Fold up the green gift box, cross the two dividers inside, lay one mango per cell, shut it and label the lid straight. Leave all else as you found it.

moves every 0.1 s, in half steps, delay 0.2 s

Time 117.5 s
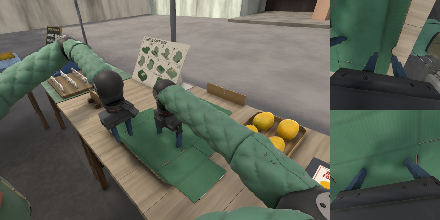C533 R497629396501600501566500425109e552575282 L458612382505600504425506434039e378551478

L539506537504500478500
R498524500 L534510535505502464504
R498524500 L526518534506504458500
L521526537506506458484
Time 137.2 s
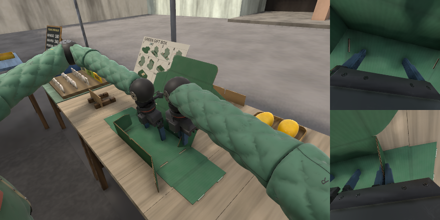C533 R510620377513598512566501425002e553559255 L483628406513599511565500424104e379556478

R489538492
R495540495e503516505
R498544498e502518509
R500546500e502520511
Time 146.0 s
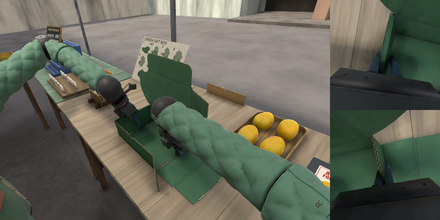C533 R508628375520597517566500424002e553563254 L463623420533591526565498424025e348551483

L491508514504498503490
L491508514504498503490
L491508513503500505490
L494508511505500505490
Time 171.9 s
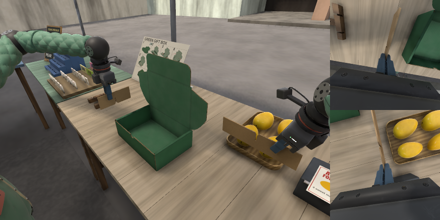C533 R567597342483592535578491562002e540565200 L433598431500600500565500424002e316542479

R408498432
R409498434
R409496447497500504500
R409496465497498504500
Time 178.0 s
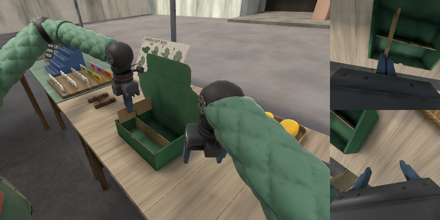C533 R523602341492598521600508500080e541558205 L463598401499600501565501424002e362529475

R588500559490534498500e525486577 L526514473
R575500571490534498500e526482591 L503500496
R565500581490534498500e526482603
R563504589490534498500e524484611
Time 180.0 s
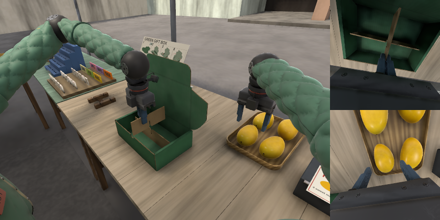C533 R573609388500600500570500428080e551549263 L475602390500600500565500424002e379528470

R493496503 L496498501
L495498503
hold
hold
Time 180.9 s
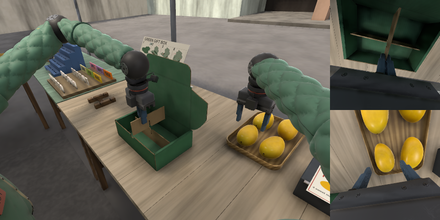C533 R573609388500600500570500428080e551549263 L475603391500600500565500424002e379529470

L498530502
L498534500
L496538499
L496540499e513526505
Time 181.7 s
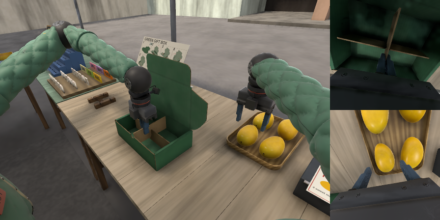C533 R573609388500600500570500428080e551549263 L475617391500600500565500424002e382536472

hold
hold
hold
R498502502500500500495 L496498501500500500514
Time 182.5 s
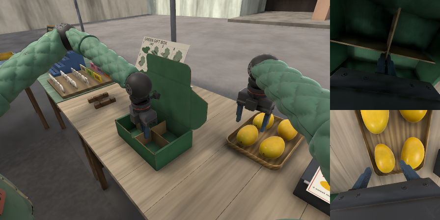C533 R573612389500600500570500428075e551552264 L475620391500600500565500424016e383537472

R496524499
R496508499500500498493e501508516 L498490500
Re500502518 L498458500
R498496502500500500493 L496426501498502498518
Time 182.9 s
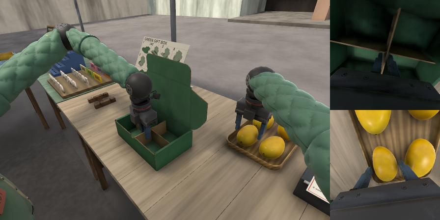C533 R573620389500600500570500429075e552555264 L475620391500600500565500424016e383537472

L483416503498514491500
R496498499500500500493 L468430508499526485530
L462446517500532482500e429504520
L462456525498534479500e418512522
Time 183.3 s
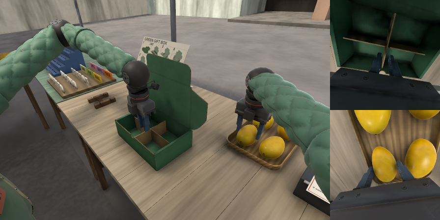C533 R573620389500600500570500429063e552554264 L473607392504600499560497420043e374532474

L462468537498534481500
R498496500500500500493 L459476549498534481500
R498496500500500500504 L458482555498534481500
L458484557498534479500
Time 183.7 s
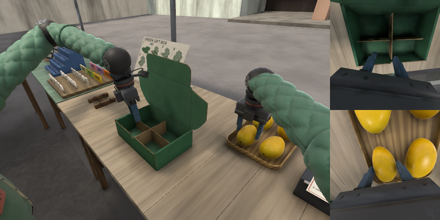C533 R573620389500600500570500429061e552555264 L465599398517598496538489408046e354536479

R498496500500500500504 L458482557500534480500e395550515
L460482555500532480500e396546509
R500486500 L458482555498534481500e397548503
R498472500500498498500 L458484555498534481500e402550498
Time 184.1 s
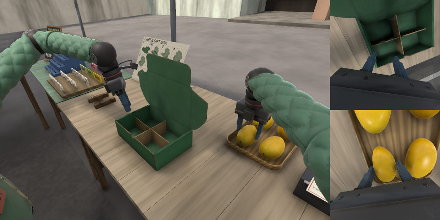C533 R573620389500600500570500429061e552555264 L457596410530595489512485402046e330546482

R487438495499488496500 L458484555500534480500
R472408488499476496500e494464501 L459482553500532480500
R454406474499472496500e493462482 L462480554498534481500
R439428457499472496500e495472466 L468478555498534481500
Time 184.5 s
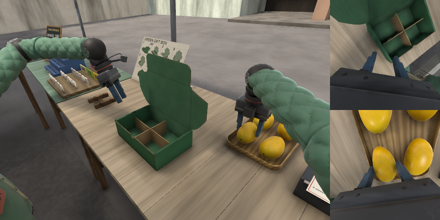C533 R572615389501600500573499431061e551553264 L450593420538590481489484402046e314553481

R436460432501470496500e496488438 L482478556498534479500
R438478412501470496500 L493476552500534480500
R443490400499472496500 L508470553500534482500
R440492396499472496500e492508411 L515468554500534482500
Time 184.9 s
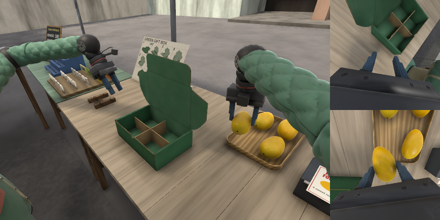C533 R561600381505600500585496448061e550545254 L443589432545584469463486408046e298561478

R438492404499472496500e489506416 L522468553498534479500
R431490410499470496500e487508422 L523466556498534479500
R420492431499470496500e490510447 L524466554500534480500
R408494451499472496500e494506468 L524468552500530482500
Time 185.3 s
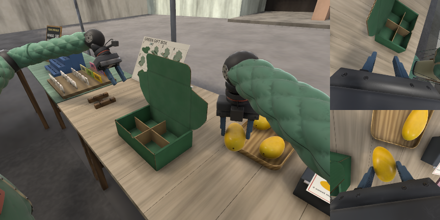C533 R547598359509600502595492469061e547547229 L447582445547576455437493422046e297565479

R396496470499472496500e498496491 L516480532498520487500
R389498485499472496500e502490511 L506490511
R386498497499470496500e506488532
R394496509499470496500e508484549
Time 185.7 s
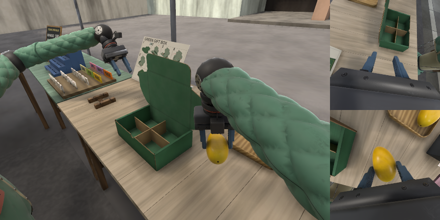C533 R530598350512599504598488487061e546547224 L450578454546571446424499435046e301565480

R406496532498470498500e511482574
R419498557501470496500e511478596
R436500581501472496500e508478618
R443498597501470496500e506480628
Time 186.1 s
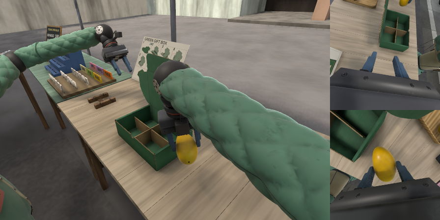C533 R508598353515599506598485508061e547543232 L451577454546571446424500435046e302565480

R448498604501470496500e502484631
R448500604501470494500e498490630
R453504601501472494500e490494627
R454508603501472494500e487498624 L499496494
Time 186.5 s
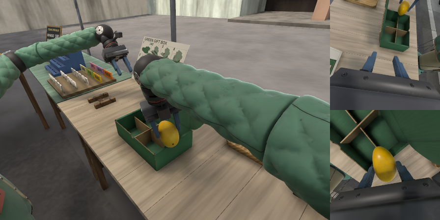C533 R495598375517598509593481532061e548537263 L451578455546571446424500435046e302565480

R454510605501470496500e483502623
R454510605501470496500e477506622
R456508603501470494500e474510615
R458508597501472494500e472512607
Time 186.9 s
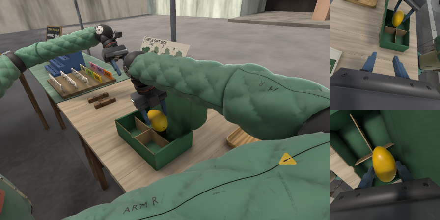C533 R485601397518598512584478551061e544535288 L451578454546571446424500435046e302565480

R475504560503484496500e482510566
R492500521
hold
hold
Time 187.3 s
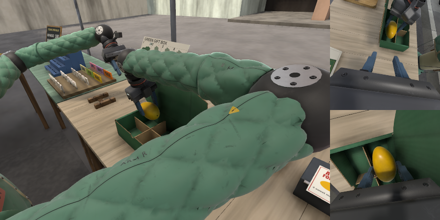C533 R478603414519597515574476563061e540536302 L451578455546570446424500435046e302565480

hold
hold
hold
hold
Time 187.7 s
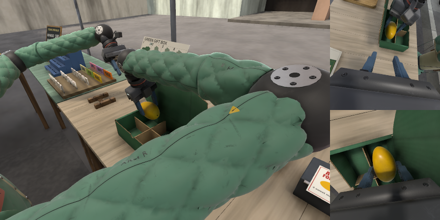C533 R479603414519597516574475563061e540536302 L451578454546571446424500435046e302565480

hold
hold
R501496496 L501496496
R503496495 L503496495
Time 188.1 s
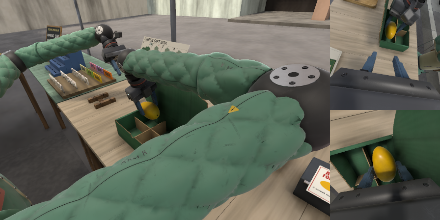C533 R479603414519597516574475563061e540536302 L451578454546571446424500435046e302565480

hold
hold
hold
R504518501503498496500
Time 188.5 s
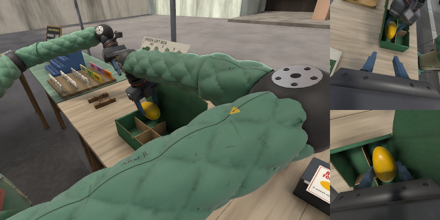C533 R479603413519597516574475563061e540536301 L451577454546571446424500435046e302565480

R507538504505498495500
R506544501
R502536498500500500500
R497528495492500509500
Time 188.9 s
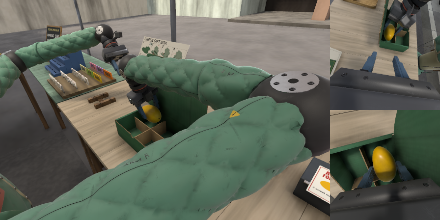C533 R480610414521596518573473563061e541540302 L451578454546571446424500435046e302565480

R495524493484500519500e503532513
R497524495483500521500
R497522495486500518500
R499520496492500511500
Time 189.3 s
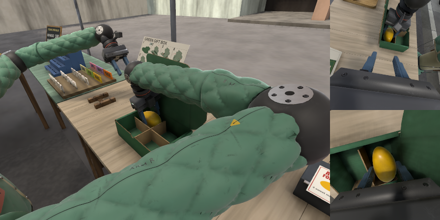C533 R480616414510599509575486565061e542545303 L451578454546571446424500435046e302565480

R500516498495500505500
R498508498
hold
hold
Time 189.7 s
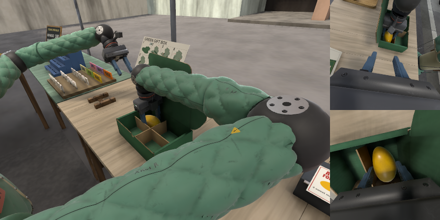C533 R480620414505600504576493565061e543549304 L451577454546571446424500435046e302565480

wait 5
R499494496500500500510
R499496496500500500506
R499496496
hold
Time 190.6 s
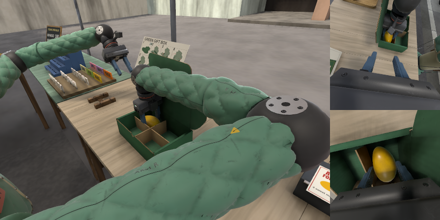C533 R479620413505600504576493565061e543549304 L451577454546571446424500435046e302565480

hold
R498492498
R498484498
R499460496
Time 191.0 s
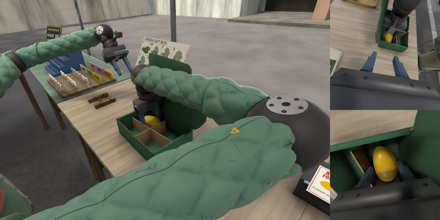C533 R479620413505600504576493565067e543549304 L451577454546571446424500435046e302565480

R499432496e495470497
R492422472502508500500
R481434435500522500500
R490456408500532502500
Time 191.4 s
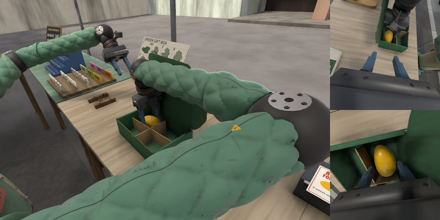C533 R479613413505600504576493565067e542545303 L451578454546571446424500435046e302565480

R517474399500534502500e519486418
R542488394500534502500e523496399
R552494396500534502500e525508389
R556494395500534502500e519512388
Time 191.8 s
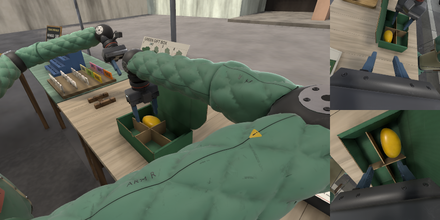C533 R479602394506600504588493547067e546538284 L451577454546571446424500435046e303565480

R556496395500534502500e516516383
R558496396500534502500e510520382
R560496398500534502505e504520382
R565496403500534502500e497520383
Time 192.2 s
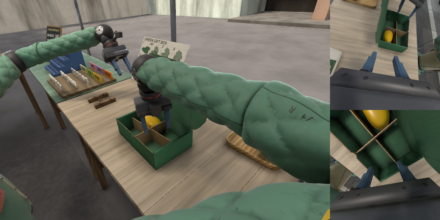C533 R491602373505600503597494524067e549540257 L451577454546571446424500435046e302565480

R570496406500534502509
R577498412498534502500
R578498416498534502500
R583498435500534502500e484524417
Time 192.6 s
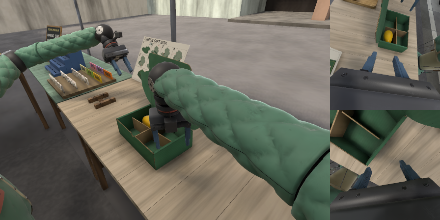C533 R503601355504600502600496502080e548544237 L451577454546570446424500435046e302565480

R591498453500534500500
R595498487500532500500
R599502516500532500500
R603502535500534500500e511502535
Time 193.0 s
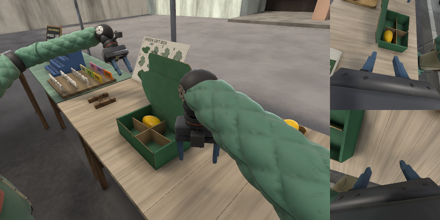C533 R521601342503600501597497478080e544549217 L451577454546571446424500435046e302565480

R605500544500534500500e513494548
R604500548500534500500e515494556
R604502550500534500500e516498562
R604506552500534500500e517500569
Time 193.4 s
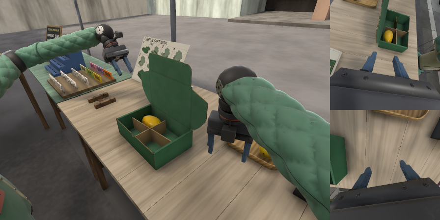C533 R545602348502600500588498452080e546550223 L451578454546571446424500435046e302565480

R601506553502534500500e516500573
R599504555502532500500e515500577
R601504555502532498500e514502582
R595514554500532498500e513508586
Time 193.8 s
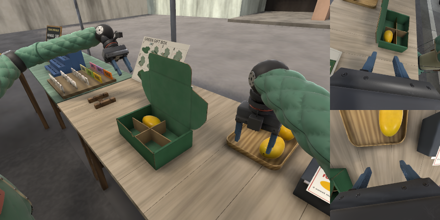C533 R564604357500600499575499434080e548549232 L451577454546571446424500435046e302565480

R587524553500534500500e511512586
R563524540500526500500
R529512518
hold
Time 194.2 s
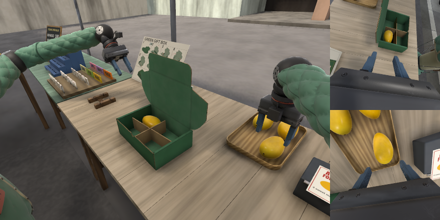C533 R586608370499600499555500417080e551550249 L451577454546571446424500435046e302565480

hold
hold
hold
hold
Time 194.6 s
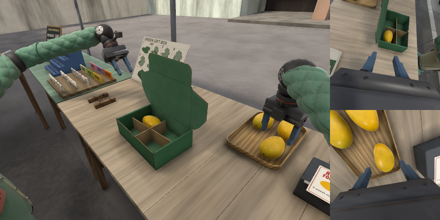C533 R588609371500600499553500415080e551550250 L451577454546571446424500435046e302565480

hold
hold
hold
hold
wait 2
